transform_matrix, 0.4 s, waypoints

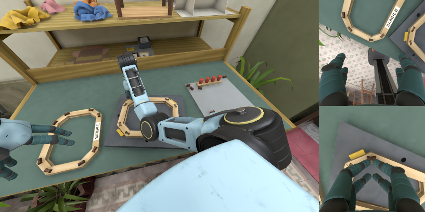R 559 -218 939, 1 0 -100, -30 -95 0, 3, tips 18 -10 132, 19 9 132, -19 9 131, -19 -9 131. L 384 147 1107, 0 0 -100, 0 -100 0, 112, tips 19 66 131, 19 -66 131, -19 -66 131, -19 66 131. Base. Head -39 52. Camera 114 -47 1427, 48 -39 -79, -62 -78 0
right matrix: 0.953 -0.303 0.009 0.559 -0.303 -0.953 -0.002 -0.218 0.009 -0.001 -1.000 0.939; gripper: 0.003; thumb: 0.018 -0.010 0.132; index: 0.019 0.009 0.132; middle: -0.019 0.009 0.131; ring: -0.019 -0.009 0.131
left matrix: 1.000 0.000 -0.001 0.384 0.000 -1.000 0.000 0.147 -0.001 0.000 -1.000 1.107; gripper: 0.112; thumb: 0.019 0.066 0.131; index: 0.019 -0.066 0.131; middle: -0.019 -0.066 0.131; ring: -0.019 0.066 0.131
base: 0.000 0.000 0.000
head: -0.673 0.902

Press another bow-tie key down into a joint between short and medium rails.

right matrix: 0.953 -0.303 0.008 0.559 -0.303 -0.953 -0.003 -0.218 0.008 0.000 -1.000 0.946; thumb: 0.019 -0.010 0.131; index: 0.019 0.010 0.131
left matrix: 1.000 0.000 0.000 0.384 0.000 -1.000 0.000 0.148 0.000 0.000 -1.000 1.107
head: -0.667 0.901
